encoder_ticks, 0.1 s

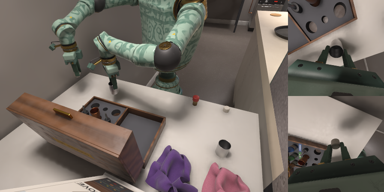R joints 98 -7 -111 44 -100 92 -137, 568 17 157, 1 -1 -100, -36 -93 1, 27. L joints 78 40 -84 109 110 -108 101, 431 161 119, 0 -1 -100, -3 -100 1, 41. Torso joints 382. Base. Camera 577 824 584, -32 -70 -64, -89 46 -5
3167,1967,781,2554,907,3099,485,27,2932,2501,1091,3286,3305,819,3202,41,382,0,0,2048

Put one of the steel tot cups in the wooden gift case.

3166,1967,780,2552,907,3099,484,22,2943,2460,1105,3166,3312,816,3134,38,382,0,0,2048
